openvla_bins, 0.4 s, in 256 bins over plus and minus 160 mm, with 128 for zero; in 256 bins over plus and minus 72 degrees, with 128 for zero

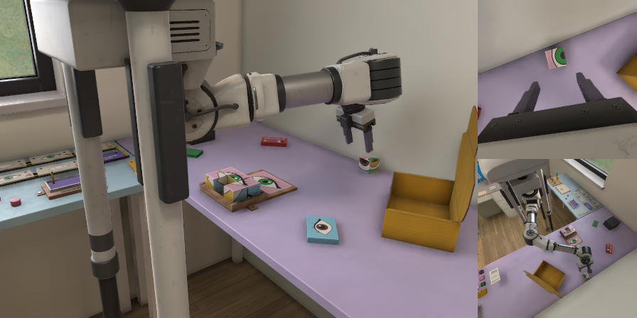R 363 -47 1242, 27 81 51, 49 34 -80, 72. Base. Camera 521, 1 -93 -38

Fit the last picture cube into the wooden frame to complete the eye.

148 134 137 128 129 128 167 128 128 128
